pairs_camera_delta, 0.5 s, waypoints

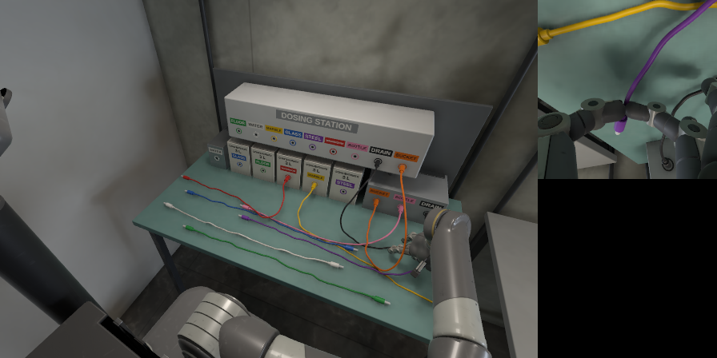R 496 273 875, 26 56 79, -62 -53 58, 0, tips 0 -14 159, 30 99 174, 0 7 161, -30 90 178. Base. Camera 1648, -2 -76 -65

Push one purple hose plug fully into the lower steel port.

position x=+8 y=+13 z=-42 rotation rx=+0.5 ry=-2.2 rz=-1.2 grip=+1 thumb thumb_x=+0 thumb_y=+11 thumb_z=-7 index index_x=+0 index_y=-5 index_z=+2 middle middle_x=+0 middle_y=-17 middle_z=-11 ring ring_x=+0 ring_y=+3 ring_z=-1 | base forward=+0 left=+0 turn_left=+0.0
